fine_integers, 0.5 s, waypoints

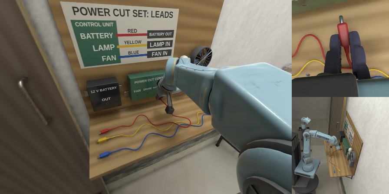R 472 132 979, 53 22 -82, 40 -92 1, 12. Base. Head 1 32. Camera 29 186 1258, 85 1 -53, 1 -100 0
47223,13202,97925,-28301,-5856,-8952,1187,0,0,0,134,5631

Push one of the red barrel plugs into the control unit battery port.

47679,13016,98196,-28305,-5842,-8952,0,3,-1,-4,127,5634
